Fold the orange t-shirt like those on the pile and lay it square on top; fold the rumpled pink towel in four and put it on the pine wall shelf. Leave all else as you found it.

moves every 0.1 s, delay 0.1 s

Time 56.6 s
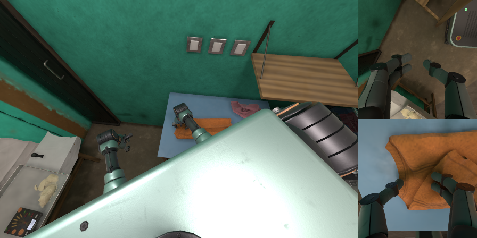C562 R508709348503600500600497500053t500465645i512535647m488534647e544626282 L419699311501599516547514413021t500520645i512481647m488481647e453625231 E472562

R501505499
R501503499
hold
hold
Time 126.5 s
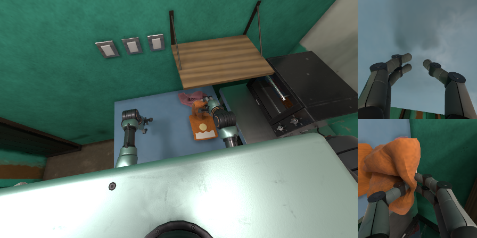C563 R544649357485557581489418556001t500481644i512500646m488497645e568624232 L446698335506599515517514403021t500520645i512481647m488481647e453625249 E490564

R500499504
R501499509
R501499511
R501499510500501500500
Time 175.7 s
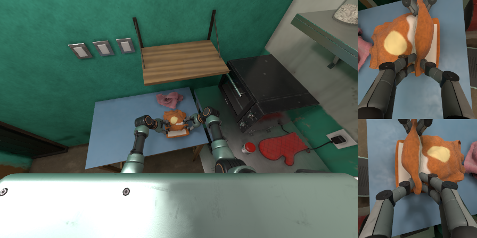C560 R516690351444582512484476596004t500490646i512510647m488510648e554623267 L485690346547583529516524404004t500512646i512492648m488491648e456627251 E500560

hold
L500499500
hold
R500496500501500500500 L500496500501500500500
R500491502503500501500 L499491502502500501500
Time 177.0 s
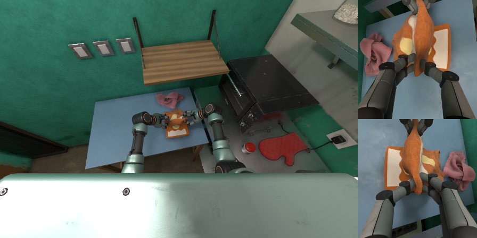C560 R515678357441577523484461591004t500490646i512510648m488510648e554624265 L484677353545579541515538409004t500512646i512491648m488491648e458627249 E500560

R498478516512500502500 L497477515512500502500
R497478517512500502500i500479489 L497478517511500502500
R497478518512500502500 L497479519511500502500
R498478520512500502500 L496479520512500502500
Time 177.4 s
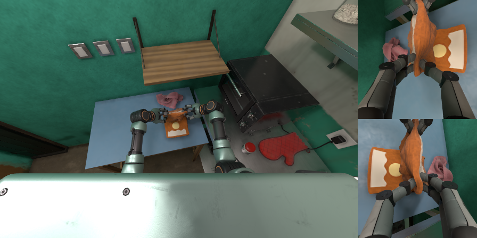C560 R514668365439571535486447584003t500490645i512510648m488510648e553624265 L482668360543573553514553416003t500511646i512491649m488491648e458626249 E500560

R498479521511500502500 L496479521512500502500
R498480520510500501500 L496480520511500502500
R497481519510500501500 L496481519510500502500
R497483518509501501500 L497483518509500501500
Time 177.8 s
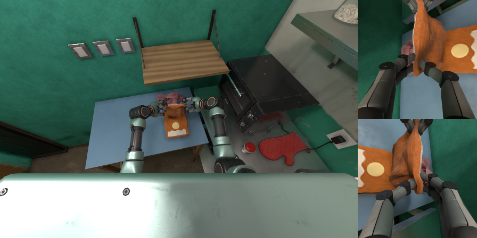C560 R513659375437563546487434574003t500490645i512510648m488510648e553623268 L481659369541564565512566426003t500511646i512491649m488490648e458626252 E500560

R498485516508501501500 L497484517508499501500
R498486515508500501500 L497486515507499501500
R498487514507500501500 L497487514507500501500
R498489512506500501500 L498489512506500502500
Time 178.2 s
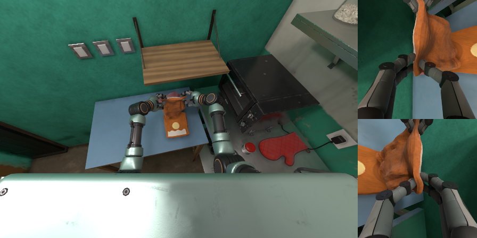C560 R511653383436556554489425565003t500490645i512511648m488510648e553621271 L479653378539557572511575435003t500511646i512491649m488490648e457626256 E500560

R498490511505501501500 L498491511505499501500
R499491510504501500500 L498491510505500501500
R499493507504500500500 L498493507504500501500
R500496502
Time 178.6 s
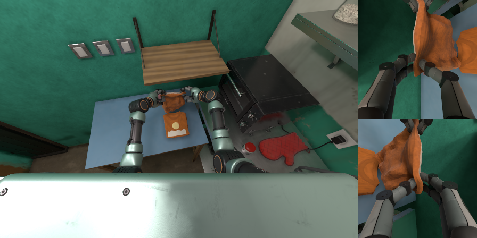C560 R510649388436551558490420559003t500491645i512511648m488510648e552620274 L478649383538552576509580441003t500511646i512491649m488490648e456625259 E500560

hold
hold
hold
hold
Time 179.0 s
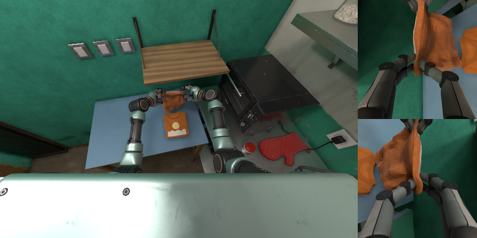C560 R510648389436550559490419558003t500491645i512511648m488510648e552620275 L478648384538551577509581442003t500511646i512491649m488490648e456625259 E500560

R500499499
hold
hold
hold
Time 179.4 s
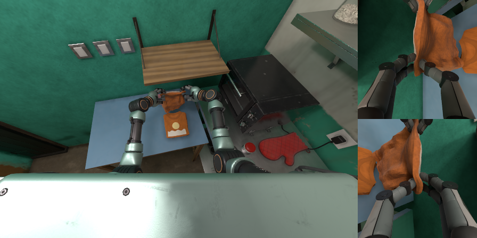C560 R510648389436550559490419558003t500491645i512511648m488510648e552620275 L478648384538551577509581442003t500511646i512491649m488490648e457625259 E500560

hold
hold
hold
hold
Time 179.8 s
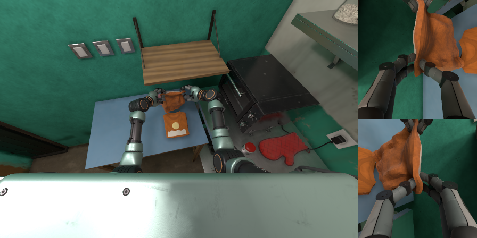C560 R510648389436550559490419558003t500491645i512511648m488510648e552620275 L478648384538551577509581442003t500511646i512491649m488490648e456625259 E500560

hold
hold
hold
hold
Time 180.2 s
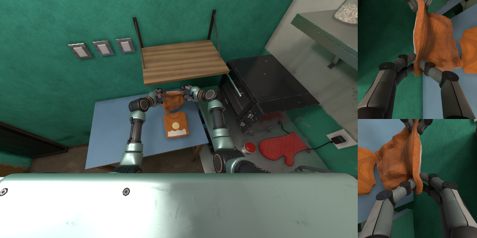C560 R510648389436550559490419558003t500491645i512511648m488510648e552620275 L478648384538551577509581442003t500511646i512491649m488490648e457625259 E500560

hold
hold
hold
hold
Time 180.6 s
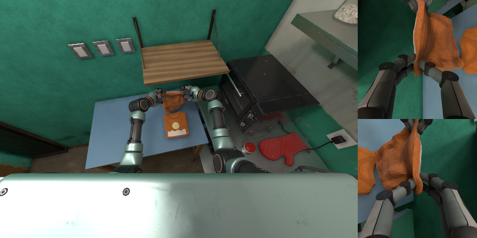C560 R510648389436550559490419558003t500491645i512511648m488510648e552620275 L478648384538551577509581442003t500511646i512491649m488490648e457625259 E500560

hold
hold
R500501502 L498501502
R499504505 L497503504501500500500
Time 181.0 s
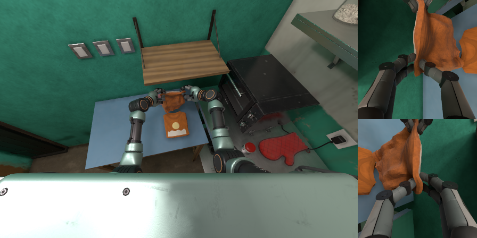C560 R510648389436550559490419558003t500491645i512511648m488510648e552620275 L478648384538551577509581442003t500511646i512491649m488490648e456625259 E500560

R499505506 L497505505
R499505505501500500500 L498506504501500500500
R500505504 L499505503
R500505502 L499505502501500500500
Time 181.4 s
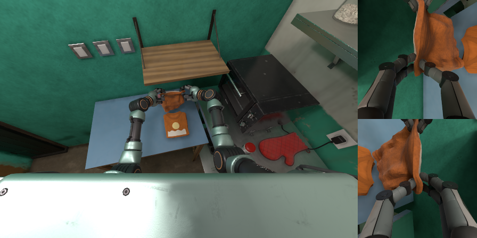C560 R509650392436549559490419557003t500491645i512511648m488510648e553618277 L477650386538550578510581443003t500511646i512491649m488490648e455625261 E500560

R500506500 L499506501
R500506500501501500500 L499506500
R501507499 L499507499501500500500
R501508497 L500508497
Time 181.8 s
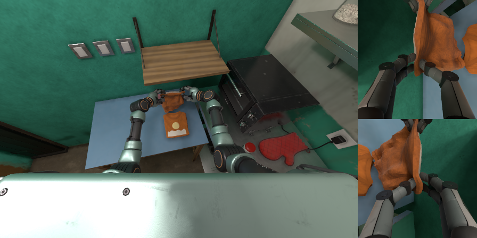C560 R509654393436549560491418557003t500491645i512511648m488510648e553618279 L477653388538550578510582443003t500511646i512491649m488490648e454624262 E500560

R501510495 L500510495
R501509494 L500510494
R502509492 L501509492
R502508491500499500500 L501508491
